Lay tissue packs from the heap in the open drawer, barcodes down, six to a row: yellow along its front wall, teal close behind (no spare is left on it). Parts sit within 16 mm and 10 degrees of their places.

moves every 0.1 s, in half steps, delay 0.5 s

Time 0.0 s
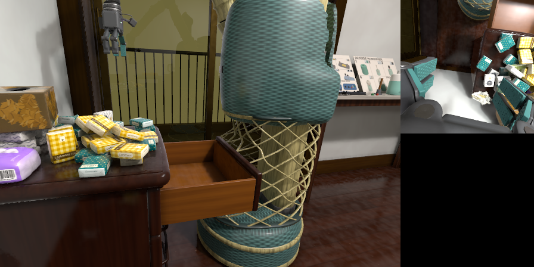C516 R417486465500600500512500401112e491353522

hold
B496500500
B484500500
B470500500
B458500500
B449500500
B444500500
B444500500
B448500500
B456500500
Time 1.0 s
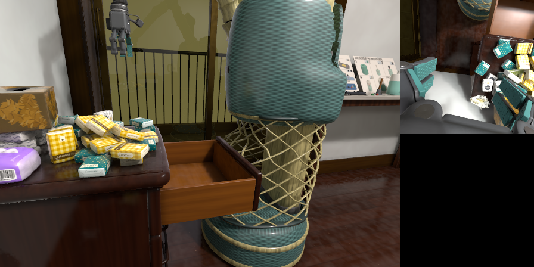C516 R426486466500600500512500401112e498353523

B468500500
B482500500
hold
hold
hold
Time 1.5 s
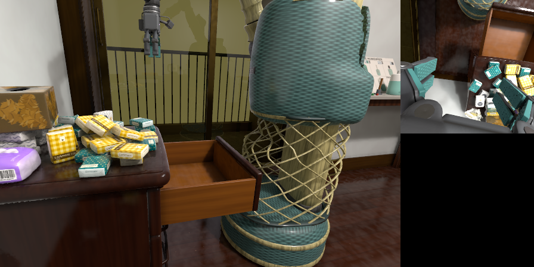C516 R455485469500600500512500401112e527353527

hold
R500508484502488501500
R497518468504474500497
R497526452506462501500
R496532442508454502495
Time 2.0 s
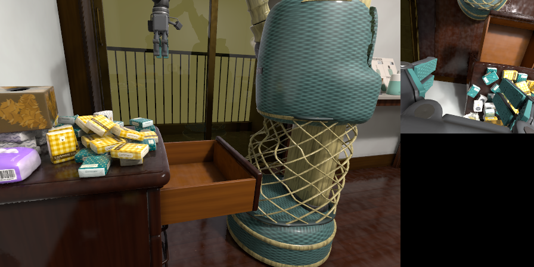C516 R461486470500600500512500401112e536353528

R497534436509450505500
R497536434508448507500
R497534434506446506500
R498534435506446506496
R496534435505448507500
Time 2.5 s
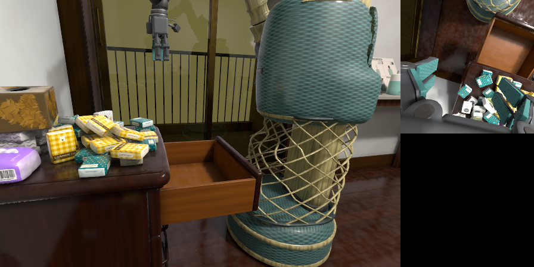C516 R461491461499600504539504408106e530357521

R497534434505448507497
R497534434504448509500e472532472
R498536435502446508497e459536488
R497534434501446510500e463536488
R497534434499448509500e475534476
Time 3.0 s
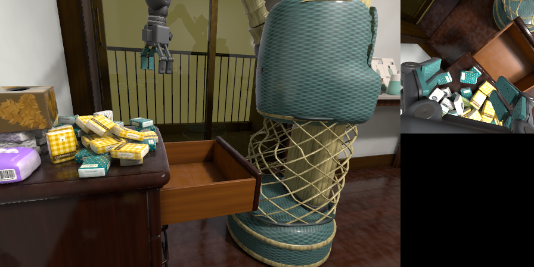C516 R460501443490599508578513439101e523366509

R497536434499448509500e473536480
R497534434498446511496e458542492
R496536435497446510500e459542495
R497534434497448510497e469540487
R499534433495448509500
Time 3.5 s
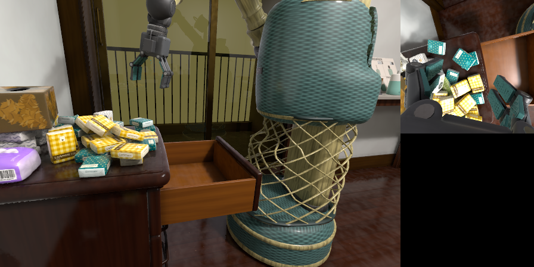C516 R459509426479598504596521481096e516374504

R498534435495448509497
R495532437493448508500
R498532439493452508500
R498526451494462506500
R499518465495472504500
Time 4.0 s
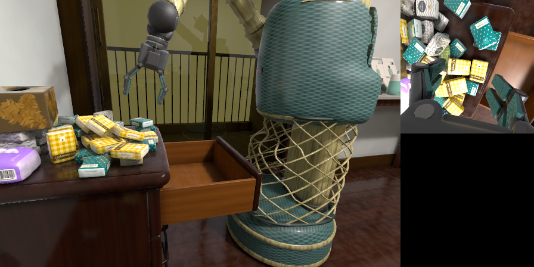C516 R458519407472596491591529529089e506385499

R498508483495484501500
hold
hold
hold
R496512495500502504500e506502485
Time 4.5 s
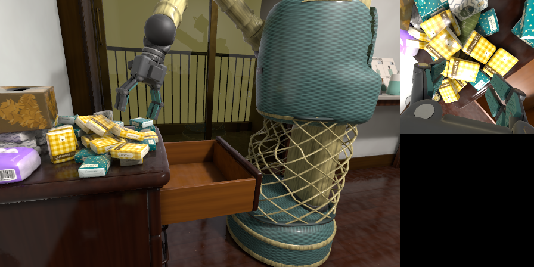C516 R457527391474593476569536563087e498398496

R491524492498504508500e505510475
R491534488499504506500e493526480
R488538489500502504500e481540489
R487536490500502504500e474544501
R491526492e472540509
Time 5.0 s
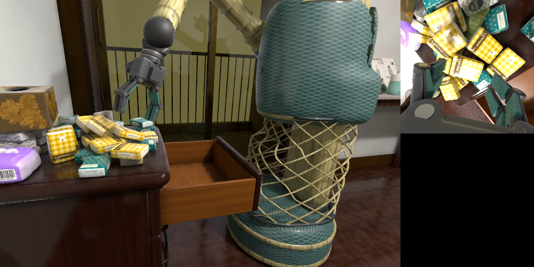C516 R457528390474593473566538565087e496400497

R496514495
hold
hold
R502498501500500500480
hold
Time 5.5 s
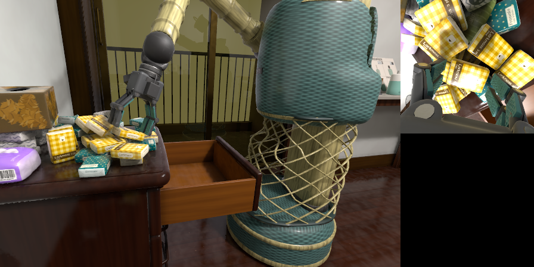C516 R454537387469591473566541563087e492408494

R500500500
hold
R502498501
R506482506
R512464511
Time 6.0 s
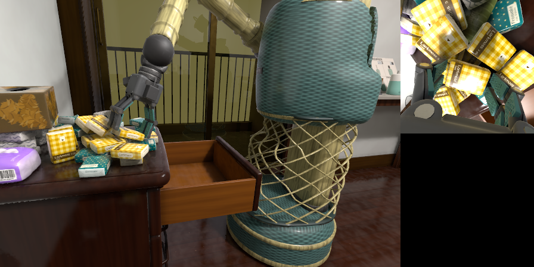C516 R453538387469591473566541563076e490411494

R517450514
R517450514e506466529
R511468509e501482522
Re499494509
hold
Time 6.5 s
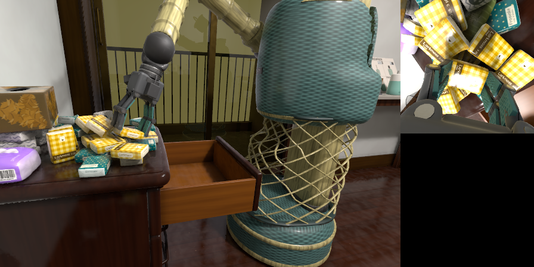C516 R455534388469591473565541563068e491407496

hold
hold
R502498501
R513486505501502498500
R530474508502504497500
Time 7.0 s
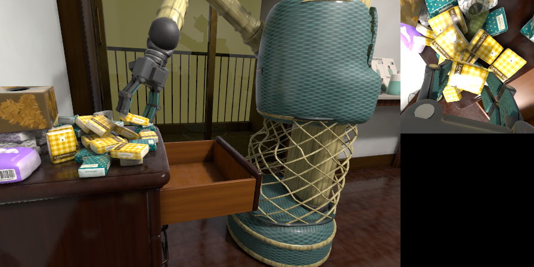C516 R457527390468591473565541563068e493402500

R556480507507510492500
R578498501509516489500
R590518496511520485500e523496465
R594532494512522484500e511516460
R589546494512522484500e487542470
R586556492510522483500e468566479
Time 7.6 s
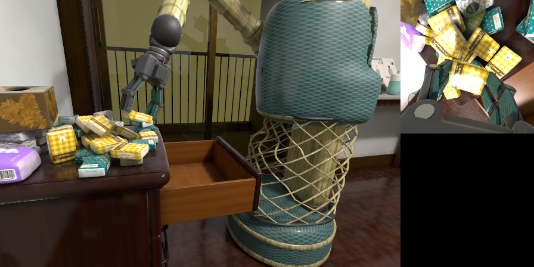C516 R460525391469592474567540562068e494400501

R580562493508522482500e462578483
R577566494507520483500e460588486
R575570495506518485500e459596488
R570572494506516485500e461602487
R566568494504516486500e463606492
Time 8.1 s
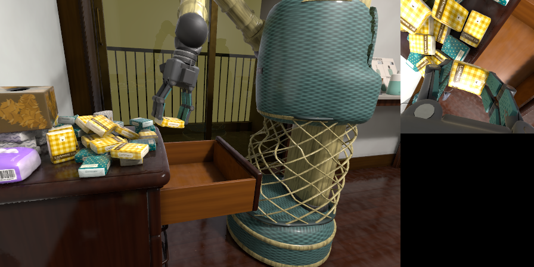C516 R484530390478597488582525552068e498401492

R559564494504516486500e476590489
R544550495502512489500e492558486
R532534497501508494500e492546493
R518518501500504496500e491534499
R504506500
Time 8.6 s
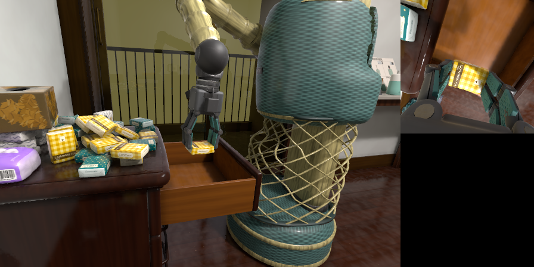C516 R504549389492600498593509536068e487425488

hold
hold
hold
R505518499e494532499
R514538496e489560498
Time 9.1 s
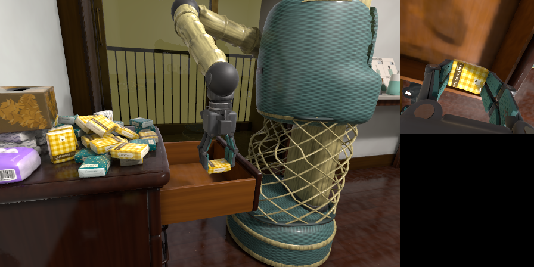C516 R515561388500600500596500527068e483442486

R519558495e492574493
R523566492e492594493
R526570487e492612498
R524568486
R517556491e508564486
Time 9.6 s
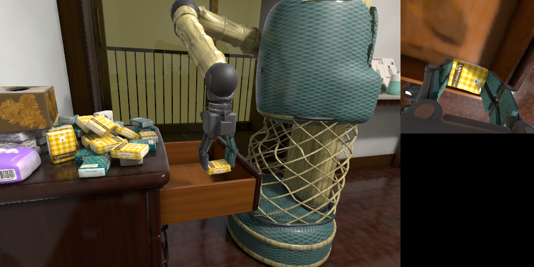C516 R516562387500600500596500527068e482445486

R507540492e503560499
R504536498e499566509
R501528498499500502513e501544505
R502520501
hold
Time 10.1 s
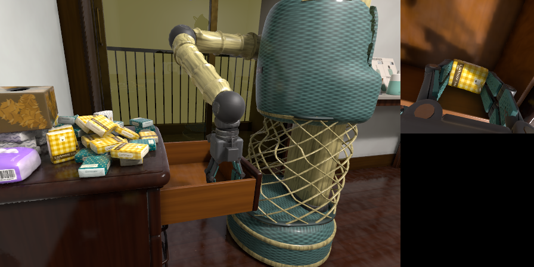C516 R522582385500600500596499527068e481472484

hold
R500498500501500498500
R498494499505500484500
R497488498507500472500
R500492500508500470500e495544520
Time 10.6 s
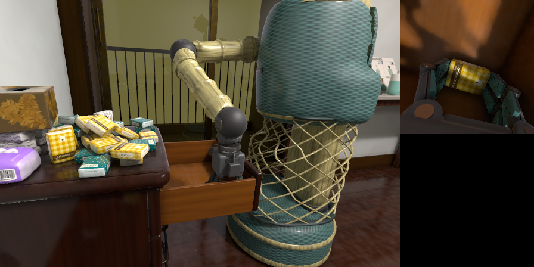C516 R523589384500600500596500527080e482481485

R506496501508500474493
R513500505505500484500
R516500505501500494487
R519500507
R518498506
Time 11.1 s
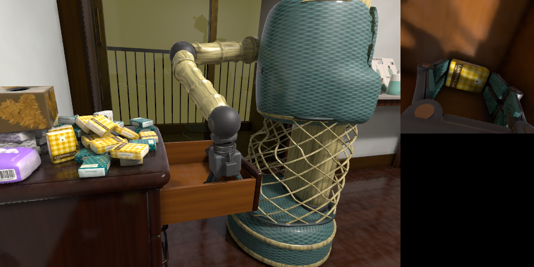C516 R522588384511599503596489527081e481484487

R510498503
R504500500
hold
hold
hold
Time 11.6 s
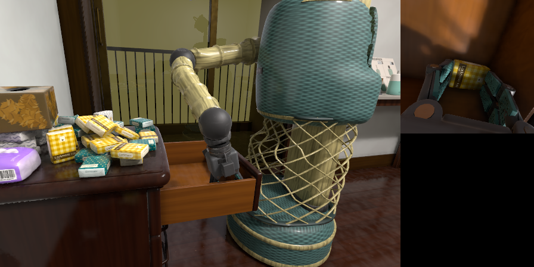C516 R526587385523597507593476526066e481490489

hold
hold
R502500501
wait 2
R490484501497500512500e497476498
R478464501492500526500e492444498
R467440502491500532500e489416503
R459422504493498528500e488408505
R453410505499492518500e490418510
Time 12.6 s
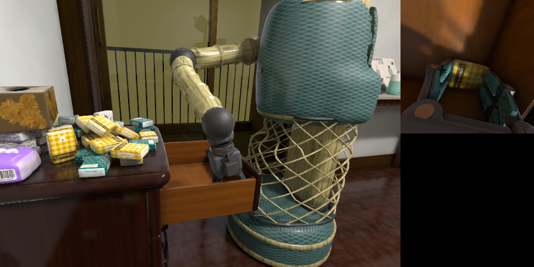C516 R527587385523597506593476526066e481489489

R450406506505486507503
R441406503510478506500e496436511
R436416500515468506503e503448499
R429418499518460508500e508450491
R425420498520458509503e511446488
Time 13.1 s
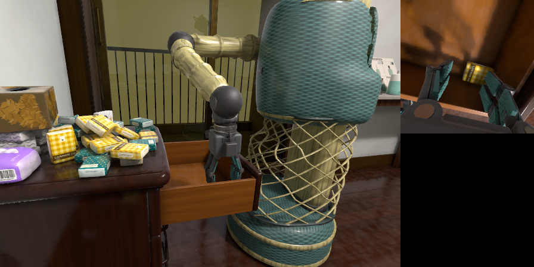C516 R519573386501600501596499528066e478473489

R420428498519456511500e514444487
R414436497517456514503e514450487
R410444497516454516500e512458491
R407452497515454518503e512456495
R404460498512454519500e510458499
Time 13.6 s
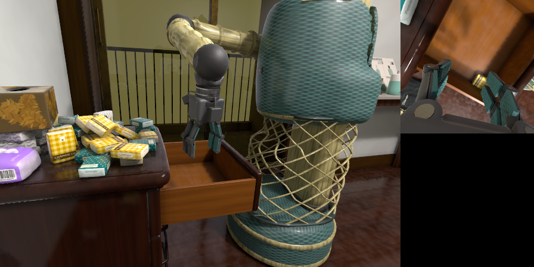C516 R502548387493599511584500554073e478456491

R402464494511454520500e507466504
R401472496509454521500e502472508
R401478496508454523505e498476515
R404478495506456522500e495480520
R411480495502460520500e493482524
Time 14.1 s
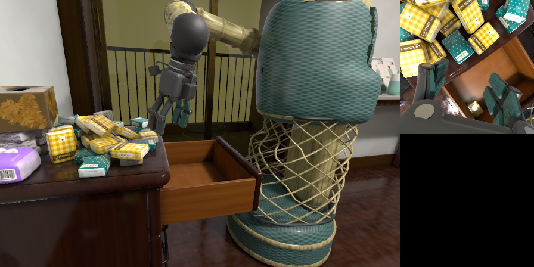C516 R475531386470594519550499586080e481441489

R426486497502466517500e493484524
R445490499499474513500e492490521
R471494497498486508500e495496513
hold
hold
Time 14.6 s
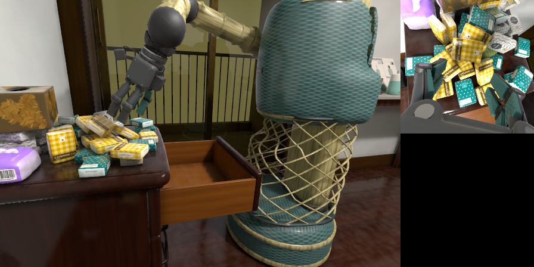C516 R449524385448585508511498599085e481435493

R492512502497500501500
R483524506
R476532505496500500500
R476534502e490526506
R478532501497500501500e492526502
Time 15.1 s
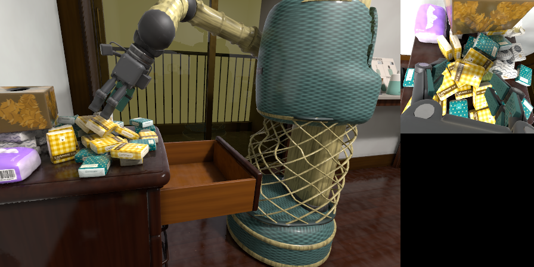C516 R441523384442581501499498600085e480434496

R481526501e496520500
R490514501
hold
hold
R501498498500498500482
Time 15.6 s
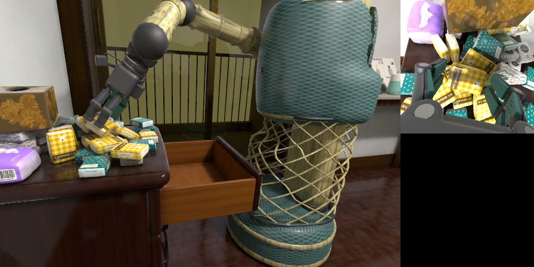C516 R435531385442581499500501600085e478439497

hold
hold
hold
R502498501
R512484503
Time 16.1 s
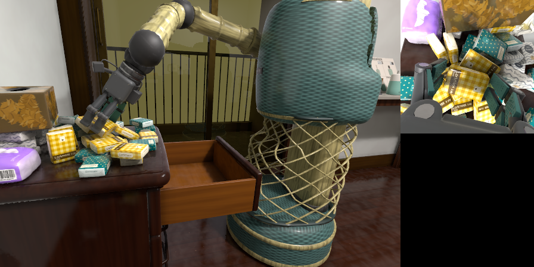C516 R434533385442581498499502600085e478440497

R524468502
R532456500e506468506
R532454500e505472503
R520472502e502484504
hold
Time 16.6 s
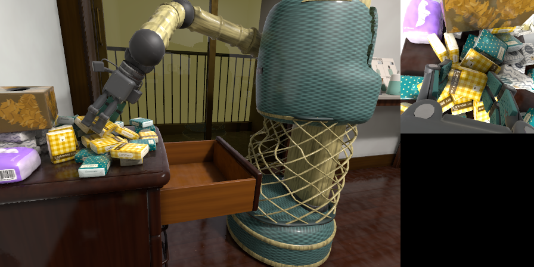C516 R435531385442581498499502600068e478439497

hold
hold
hold
R521502503500510496500
R543508509501522491500e505504487
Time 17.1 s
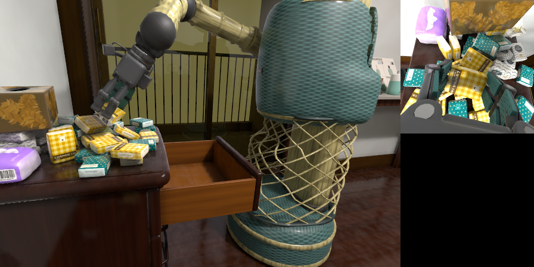C516 R441523386442581498499502600068e479433499

R566512513499532486500e504510486
R582514517498540480500e503512488
R595516520496544479500e502512489
R599520520494548478500e497522494
R599526520492548477500e492528502
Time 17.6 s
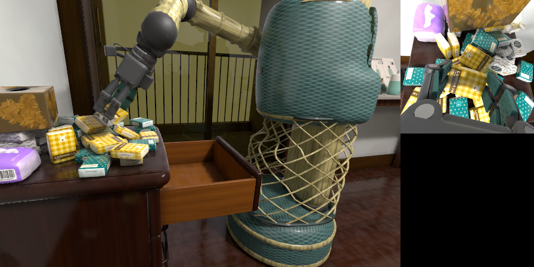C516 R444524386444583501504502600068e479433498

R599534520490548478500e490530506
R596538518489548480500e488534509
R593546519489548480500e485542514
R587554518486548480500e482548520
R582562517484546484500e482552520
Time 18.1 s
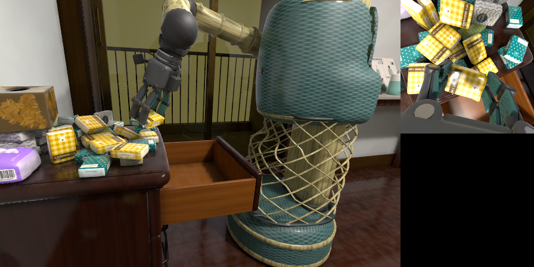C516 R468528391463591516543502590068e479436495

R577568514483542486500e482554524
R571574513484540488500e485560519
R563578511485536489500
R559580511484532491500
R551580508488526493500e495556509
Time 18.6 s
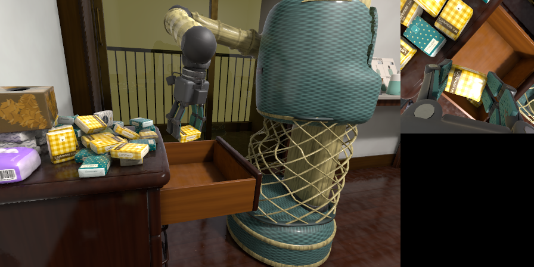C516 R495543397488598514580501559068e475449499

R543580506491518495500e497558501
R532584505
R524580502e506550490
R519578504e507552488
R510566503e506542494
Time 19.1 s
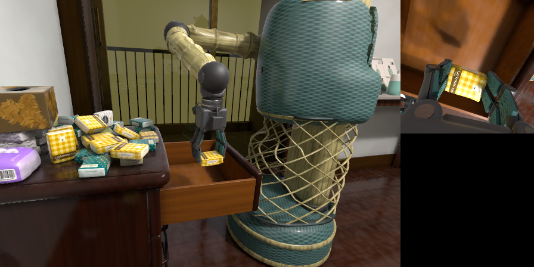C516 R511562399498600503595501533068e472460502

R506550501
R502534497497500501513
R502522497
R500506500500500500500
hold
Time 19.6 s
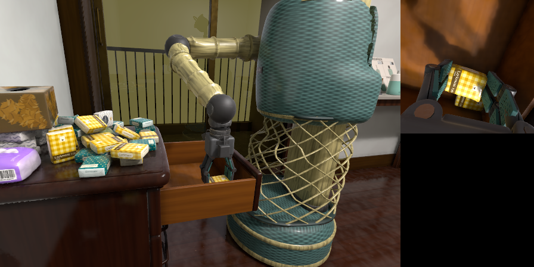C516 R518584400500600501596500527068e474475500

R500498500501500498500
R497494501504500486500
R497486498509502473500e493532524
R501484494509502468500
R509486489507500472492
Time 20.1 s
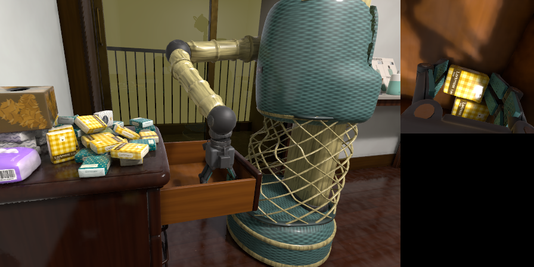C516 R518591400500600500596500527081e475480498

R515490490
R520498498502500497490
R521498503
R520498502e501504498
R512500500
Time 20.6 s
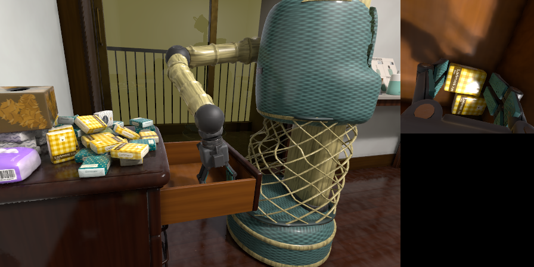C516 R518588399519598505595480526081e474486502

hold
hold
R496490500497500505500
R488480497495500513500
R484472495494500522500
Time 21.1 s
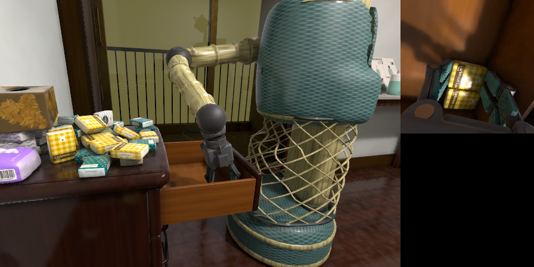C516 R523587399523597507594476526066e475487501

R481464493494500527500e499444490
R474442492494500522500
R469422489495500516500
R462412485497496510500
R456408484500492504503e495450513
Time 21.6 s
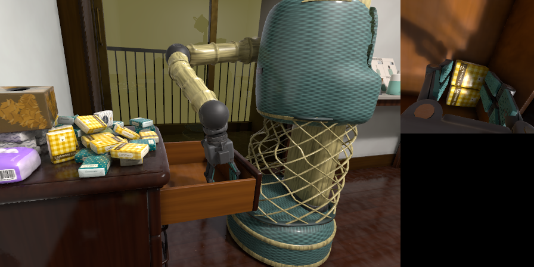C516 R521584398513599504595486527066e474481499

R447410483502490501500e493464519
R442412480501488498503e496460514
R439416478500486500500e497464512
R435420476500486500503e499468509
R429430475500484500500e502476501
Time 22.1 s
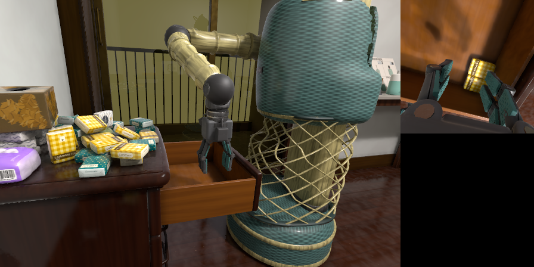C516 R513565395500600500596500529066e474465499

R421438473500482500503e503478499
R416450473500482500500e504488493
R411464470499482502503e505498487
R410476469501482503500e509504477
R408484468501482503503e511510474
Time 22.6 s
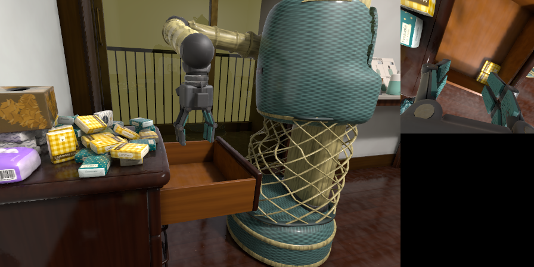C516 R496542389500600500591500541074e473455503

R408494468499484502500e512516468
R409502470499484502500e514520464
R411504470499484502500e517526459
R417504471499484502503e520524454
R432506477501486503500e521518459
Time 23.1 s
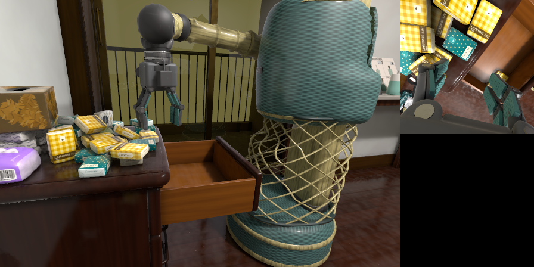C516 R473531381501600501583499556081e474453500

R450504483500490504500e517514471
R474502490e509508484
Re503500499
hold
hold
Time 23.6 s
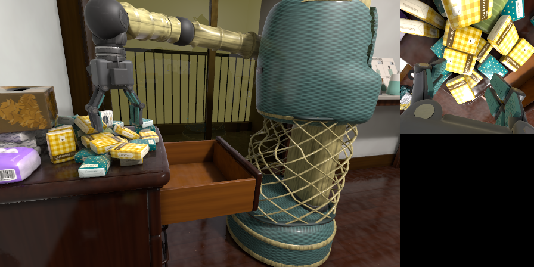C516 R449531374502600501573498568085e478459490

R502514501497502501500
R502530504496502502500
R501540505
R502542501499502502500
R501538498
